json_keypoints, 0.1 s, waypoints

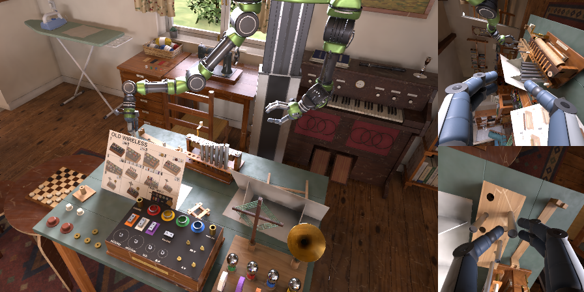R 319 -761 149, -4 -1 -100, -99 -15 4, 23, tips 0 -21 145, 12 19 146, -12 19 146. L 316 -42 357, 12 -96 -27, -9 26 -96, 44, tips 0 31 145, 12 -31 147, -12 -30 147. Base. Camera 1523 -110 1133, -76 -11 -64, -17 99 3
{"right": {"points": [324.3, -760.0, 269.3, 340.5, -758.0, 148.5, 298.3, -764.2, 150.3], "thumb": [0.0, -20.6, 145.4], "index": [11.5, 19.2, 146.5], "middle": [-11.5, 19.3, 146.1]}, "left": {"points": [302.0, 72.3, 389.0, 313.4, -34.1, 326.0, 319.0, -50.8, 387.8], "thumb": [0.0, 31.0, 145.3], "index": [11.5, -30.6, 146.8], "middle": [-11.5, -30.1, 146.8]}, "base": [0.0, 0.0, 0.000]}

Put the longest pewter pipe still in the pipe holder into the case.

{"right": {"points": [324.1, -759.9, 269.4, 335.1, -758.5, 148.9, 303.2, -763.2, 150.2], "thumb": [0.0, -14.6, 145.4], "index": [11.5, 14.2, 146.5], "middle": [-11.5, 15.3, 146.1]}, "left": {"points": [301.9, 71.9, 389.4, 313.9, -34.2, 325.9, 318.6, -51.2, 387.6], "thumb": [0.0, 29.7, 145.3], "index": [11.5, -29.3, 147.1], "middle": [-11.5, -31.1, 146.7]}, "base": [0.0, -0.4, 0.000]}
